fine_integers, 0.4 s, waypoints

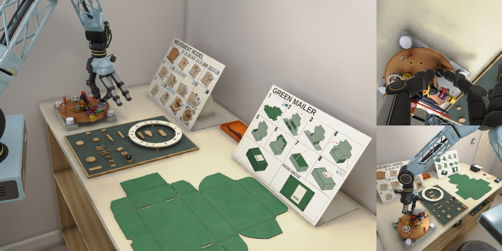R 458 569 87, 0 0 -100, 66 -75 0, 18, tips 0 -22 176, 30 121 160, 0 20 178, -30 121 161. Base. Camera 289 -1028 804, 29 83 -47, 95 -31 5
45831,56865,8732,-29342,-11125,-27,1818,0,-2151,17569,3034,12065,16046,0,1997,17755,-3035,12063,16050,0,0,0

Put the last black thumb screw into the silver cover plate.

45676,56389,10232,-29338,-11128,-22,2551,0,-2438,17569,3034,12461,15748,0,2304,17795,-3034,12458,15752,31,18,4
